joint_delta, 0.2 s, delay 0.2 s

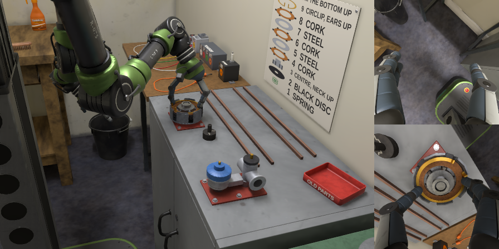R joints -49 11 96 -40 -101 -103, 430 75 967, -1 0 -100, -79 61 1, 80, tips 0 -36 146, 12 54 147, -12 67 146. L joints 102 -9 75 37 -93 9, 145 509 738, 33 33 -88, 63 -77 -5, 126, tips 0 75 145, 12 -74 147, -12 -74 147. Torso joints 747. Base. Camera 101 -938 1500, 26 82 -50, 96 -29 2

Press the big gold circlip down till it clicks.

R500504517497484486485t500517496i500478499m500499501 B500500500
